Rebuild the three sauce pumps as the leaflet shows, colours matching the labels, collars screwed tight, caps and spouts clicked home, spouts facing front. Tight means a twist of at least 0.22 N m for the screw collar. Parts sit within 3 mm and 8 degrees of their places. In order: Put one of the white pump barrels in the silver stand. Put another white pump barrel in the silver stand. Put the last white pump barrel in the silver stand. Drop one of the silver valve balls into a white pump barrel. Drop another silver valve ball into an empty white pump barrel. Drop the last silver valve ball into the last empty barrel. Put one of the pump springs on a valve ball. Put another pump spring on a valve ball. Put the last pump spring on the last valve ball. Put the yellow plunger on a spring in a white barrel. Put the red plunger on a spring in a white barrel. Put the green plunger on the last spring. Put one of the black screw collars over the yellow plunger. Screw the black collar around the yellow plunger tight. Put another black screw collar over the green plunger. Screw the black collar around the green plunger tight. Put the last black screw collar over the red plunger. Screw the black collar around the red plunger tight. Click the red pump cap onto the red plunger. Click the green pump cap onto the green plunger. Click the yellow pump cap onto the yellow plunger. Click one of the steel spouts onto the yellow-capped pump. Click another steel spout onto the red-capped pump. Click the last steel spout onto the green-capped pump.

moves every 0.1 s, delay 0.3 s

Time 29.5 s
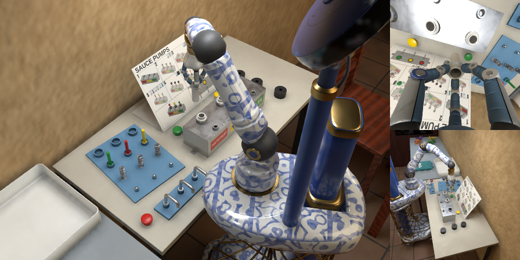C546 R502777585500600500418500443026t500480646i519511646m482511646e510683511

R548499532500503499500
R547500533501503499500
R545503534
R542507533501502500500
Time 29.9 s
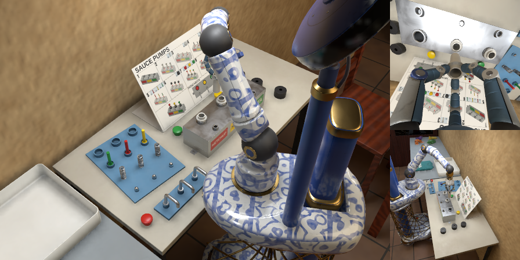C546 R523775597500600499416500446026t500480646i519511646m482511646e515687523

R531511525500502500500
R520512516
R509508507
hold
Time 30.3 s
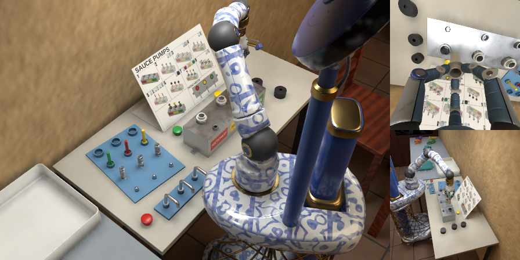C546 R541777611500600500414500448026t500480646i519511646m482511646e521694537

hold
R499500500
hold
hold
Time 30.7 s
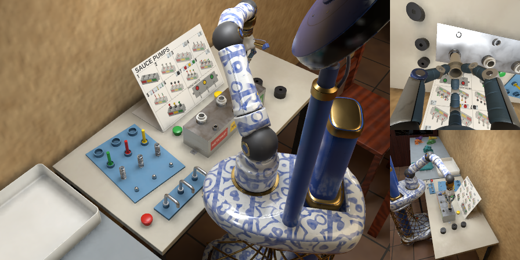C546 R545780614500600500414500449026t500480646i519511646m482511646e523696539

hold
R498506502
R497512503
R498516503500500501500e496509506
R499516501e496508505
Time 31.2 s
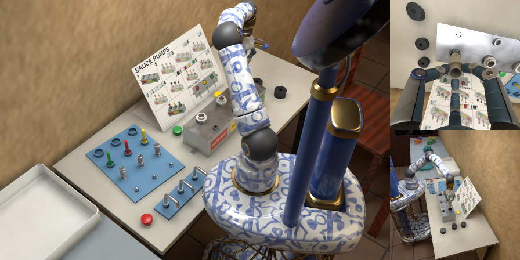C546 R544781615500600500414500449026t500480646i519511646m482511646e522697539

R500520500
R500526500
R500531501
R499533500
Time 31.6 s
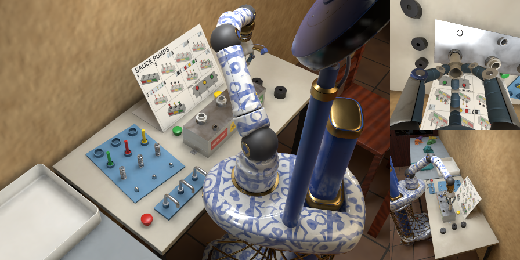C546 R544789615499600500414499449026t500480646i519511646m482511646e521700542

R500528500
R500521500
R500511500
hold
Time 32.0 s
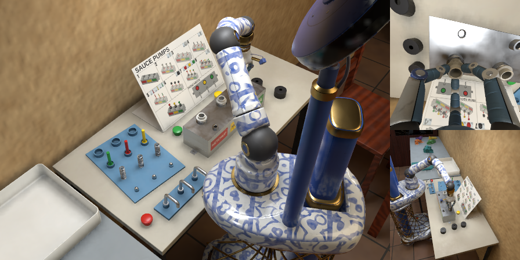C546 R544802615499600500414499449026t500480646i519511646m482511646e521705545

hold
Rt500503499i495497498m505497498
R500500500500499500500t500501499i498499499m502499499
Rt500499500i501500500m499500500
Rt500499500i501501500m499501500
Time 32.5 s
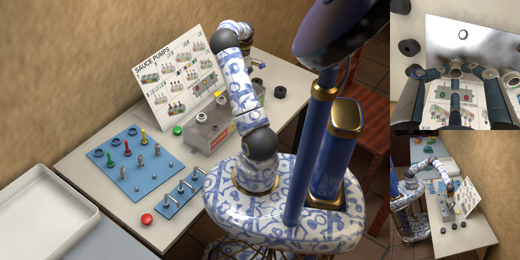C546 R544804615499600500414499449025t500480646i519511646m483511646e521706546

R500499500t500498500i502501500m498501500
R500496499t500497500i502501500m498501500
R499484499t500494500i504503500m495503500
R496473495i503502500
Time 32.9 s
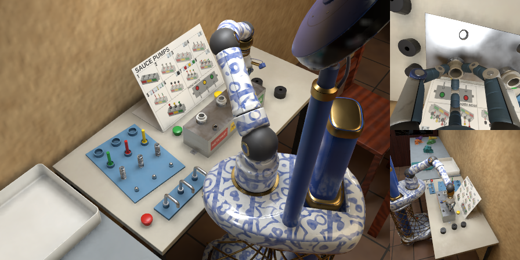C546 R544804616499600500414499448029t500479646i521512646m481511646e521706546

R485471483e489479479
R473477469
R464486461500498500500t500499500m499500500
R462493457
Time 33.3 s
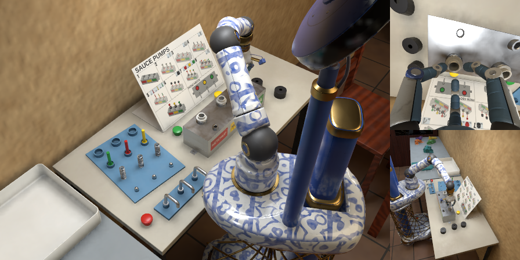C546 R541795613499600500414499448039t500473646i524514646m477514646e519700541

R461497456499498500500
R461500456499498500500e486483463
R461502456499498500500e487485464
R460504455499498500500
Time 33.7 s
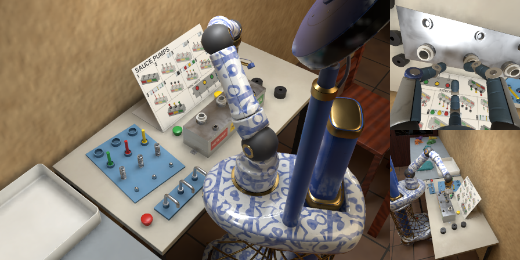C546 R526791595499600501416500446040t500472646i524514646m476514646e513689525

R461505456499498500500
R461506456499498500500
R460506456499498500500
R461507457499498500500e493495472
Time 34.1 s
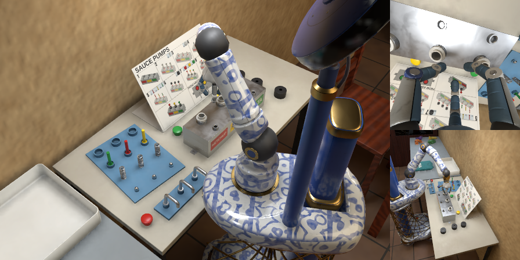C546 R510793577500600501417500444040t500472646i524514646m476514646e509682510

R461508457499498500500
R461509457499498500500
R462509457500498500500
R462510456500498500500
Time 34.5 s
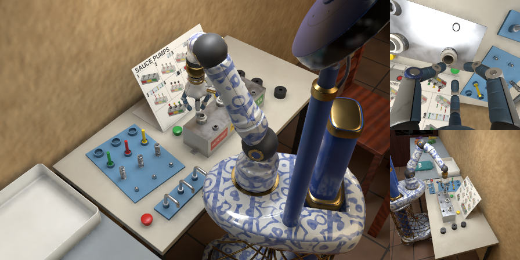C546 R494796558500600500419500442040t500472646i524514646m476514646e507680498

R462511457e489503477
R462512457499498501500e486506478
R462513457499498501500
R462513457499498501500
